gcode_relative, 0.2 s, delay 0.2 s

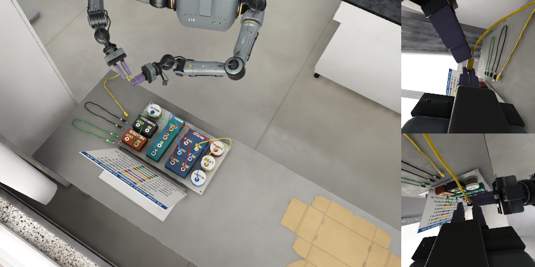R 458 -347 924, 57 59 -58, -72 70 0, 21. L 486 -308 904, 72 -70 0, 0 0 -100, 4. Base. Camera 1344 83 2249, -42 -2 -91, -13 99 4

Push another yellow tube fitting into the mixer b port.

T1 G91 G1 X29.7 Y-13.2 Z-10.9 A0.0 B-0.2 C0.6 S21.2
T2 G91 G1 X0.0 Y0.0 Z0.0 A0.0 B0.0 C0.0 S0.0
